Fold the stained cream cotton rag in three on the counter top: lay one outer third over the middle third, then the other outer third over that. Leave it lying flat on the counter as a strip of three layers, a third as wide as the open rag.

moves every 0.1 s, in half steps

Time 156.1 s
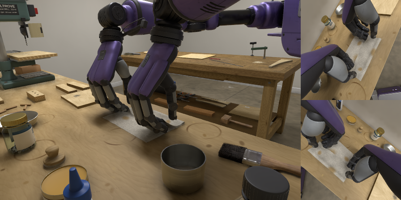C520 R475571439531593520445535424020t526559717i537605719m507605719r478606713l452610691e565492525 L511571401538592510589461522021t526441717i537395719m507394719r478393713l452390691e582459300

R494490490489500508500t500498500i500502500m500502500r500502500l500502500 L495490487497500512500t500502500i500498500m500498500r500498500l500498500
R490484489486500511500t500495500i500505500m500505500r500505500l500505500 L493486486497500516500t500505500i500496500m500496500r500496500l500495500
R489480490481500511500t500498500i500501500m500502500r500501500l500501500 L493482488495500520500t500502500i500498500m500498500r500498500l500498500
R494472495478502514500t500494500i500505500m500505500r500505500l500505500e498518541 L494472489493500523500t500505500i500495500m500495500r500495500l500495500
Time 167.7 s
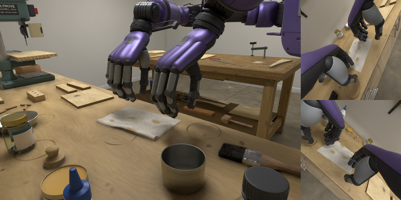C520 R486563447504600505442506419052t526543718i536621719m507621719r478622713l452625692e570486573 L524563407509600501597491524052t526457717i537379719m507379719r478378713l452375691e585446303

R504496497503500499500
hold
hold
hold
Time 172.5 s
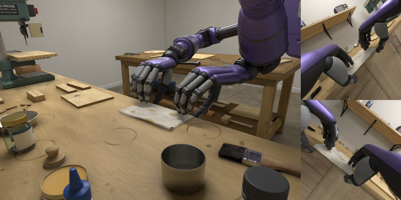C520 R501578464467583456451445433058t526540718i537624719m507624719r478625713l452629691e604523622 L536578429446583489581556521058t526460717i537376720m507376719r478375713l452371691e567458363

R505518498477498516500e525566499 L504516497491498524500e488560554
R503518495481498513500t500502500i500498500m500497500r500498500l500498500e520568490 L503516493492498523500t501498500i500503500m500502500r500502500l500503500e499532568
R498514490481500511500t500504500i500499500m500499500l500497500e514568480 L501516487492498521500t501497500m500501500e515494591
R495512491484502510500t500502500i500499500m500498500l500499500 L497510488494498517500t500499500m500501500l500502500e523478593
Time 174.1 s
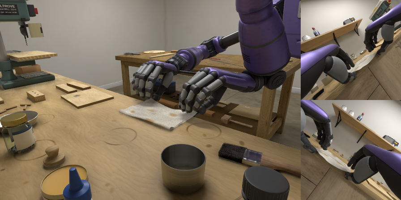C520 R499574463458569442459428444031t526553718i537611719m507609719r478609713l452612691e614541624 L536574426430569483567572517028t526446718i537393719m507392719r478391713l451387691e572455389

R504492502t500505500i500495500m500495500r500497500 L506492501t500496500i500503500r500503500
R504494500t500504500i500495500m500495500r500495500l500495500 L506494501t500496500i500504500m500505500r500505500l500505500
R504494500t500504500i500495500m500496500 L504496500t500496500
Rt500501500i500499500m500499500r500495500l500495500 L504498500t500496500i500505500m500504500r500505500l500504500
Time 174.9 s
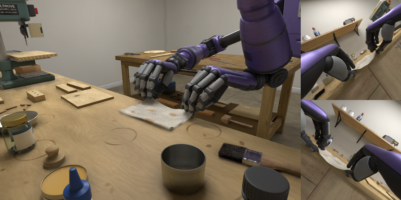C520 R500573464458570442459429444011t527563718i537600719m507599719r478599713l452602691e614539624 L537573426431570484568571517008t527436718i537402720m507403719r478401713l451398691e572454389

R503498499504500497500t500504500i500495500m500495500r500495500l500495500 L503500499500498496500t500496500i500506500m500505500r500505500l501506500e490510469
R503502499504500497500t500504500m500495500r500495500l500495500 L503500499502500496500t500496500i500506500m500505500r500505500e486512460
R502496496505500498500t500504500i500495500m500495500r500495500l500495500 L501498498503500495500t499496500i500507500m500506500r500505500l500505500e486506454
R501492494507500494500t500504500i500495500m500495500r500495500l500495500 L499496497503500493500t499496500i500506500m500506500r500505500l500505500e489498448
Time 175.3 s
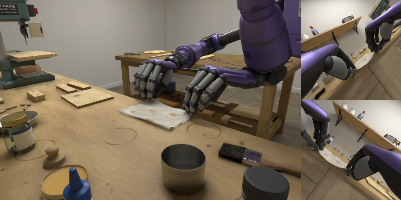C520 R500573464460573445457431441000t527568718i537595720m507593719r478592713l452596691e612536625 L537573426434573483571568518000t526432718i537409721m507410720r478408713l452405691e570455383

R500492491511500492500t499504500i500495500m500495500r500495500l500495500 L496492494503500488500t500495500r500505500e490490431
R495490491516500490500t499504500i500494500m500495500e442416482 L493490492506502483500t500493500l500503500e494480413
R494486489519500487500t500506500i500494500e437402475 L492488489508502479500t501496498i499505498m500501499e501470408
R494484489520500485500t500507500e435392469 L493486488507502477500t501491497i499507498m500502499e504472398
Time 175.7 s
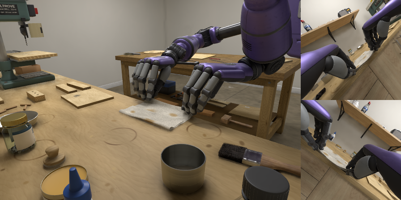C520 R498572462466582454451443434000t526569719i538592721m507588720r478588713l452592691e604522623 L536572424445582486580557520000t526432719i537410720m507413719r478412713l452409691e569451368

R495480491523500484500t501506498i499494498m500498499e436390461 L491482491507502475500t501491497e506478388
R495482491526500483500t501511496i499492497m500497499e438398453 L492480494508500473500t501489497i499507498e509480383
R493476486528498482500t502516495i499490497e437412442 L488476492510500469500t501488497m500502499e512492371
R494478484529498481500t502519495m500497499e440436434 L487478490512502470500t501487496i499508497e513512365
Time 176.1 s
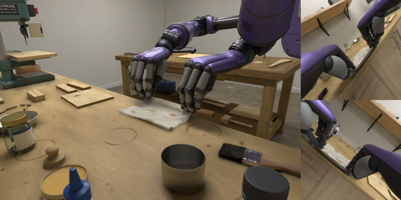C520 R497569462479593470445463425000t525568719i538590720m507587719r478588713l452592691e593502616 L534569423465593490590537524000t526432719i537410720m507413719r478412713l452409691e572446346

R497482488519500489500t502518495 L491484491509502482500t502486496e508518404
Li499509497
L505496504504502502500t502486496m500503499
hold
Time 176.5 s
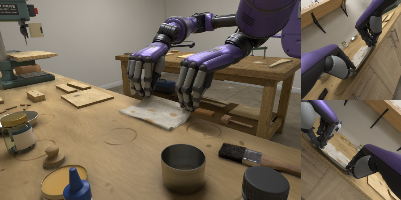C520 R496568461482595475444469423000t525569719i538591721m507587719r478588713l452592691e589496611 L534568423471595493592530523000t526431718i537409721m507414719r478412713l452409691e573447334

Lt501487496i499509497m500502499
R504500497500500500500 Lt501491497i499507497m501501499
Lt501492498i499506498
hold
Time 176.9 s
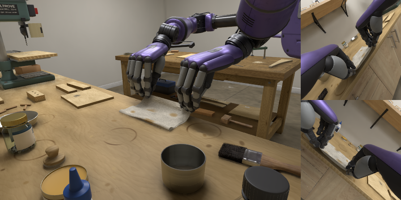C520 R496568461482595475444469423000t525569719i538591721m507587719r478588713l452592691e589497611 L534568423470595493592531524000t526431718i537409721m507413719r478412713l452409691e573447334

hold
R493494486510498489500 L490494489502500486500
R481486474519498478500 L479486479505500471500
R472478460525498474500 L468482469509500462500t501491497i500508497e529498401
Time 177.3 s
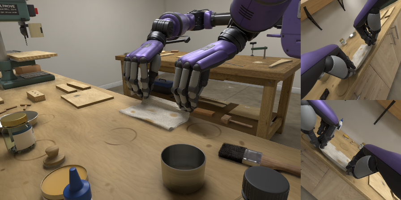C520 R494567458493598483442482420000t525569719i538591721m507587719r478588713l452592691e584492604 L531567420484599494595517524000t526431718i537409721m507413719r478412713l452409691e575446327

R472482460527498475500 L466484469513500464500t501490497e527512405
R466484464524500476500 L465486470514502467500t501489497i499509497e524522416
R462492462523502480500 L463492467511502468500t501488496m500503499
R460500459521504483500 L456498462512500470500t501487496i498510497
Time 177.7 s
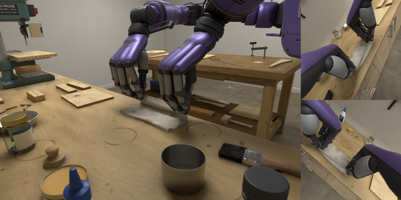C520 R488566451515599502443510419000t525570719i538591721m507587719r478588713l452592691e572484577 L525566413512599501596488524000t526431718i537409721m507413719r478412713l452409691e581447310

R460504459521504488500 L458504463512500475500
R461506462519502489500e470528353 L461506466510500478500t502486496
R464510463518502491500e479536348 L464508468507498481500
R470516470516502494500 L470512470506498483500
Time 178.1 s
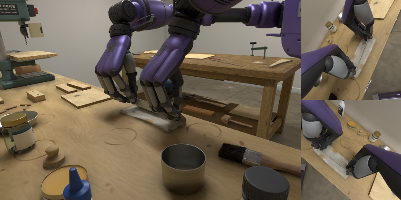C520 R480567443529595514445529421000t525570719i538591721m507587719r478588713l452592691e565486547 L517568407532595507592467523000t526431718i537409721m507413719r478412713l452409691e582454302

R476516476513502495500 L474512475506500487500
R482512478512502497500 L480514477505500489500
R485512484511502501500 L484512483503500493500
R492510489507500503500 L490510489502498496500
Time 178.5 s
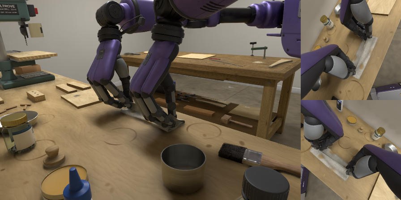C520 R476570439535591521447538424000t525570719i538591721m507587719r478588713l452592691e565488522 L513571402541591510588458522000t526431718i537409721m507413719r478412713l452409691e581460300

hold
L503496499
Lt502487496
Lt501491497i500507497m500502499
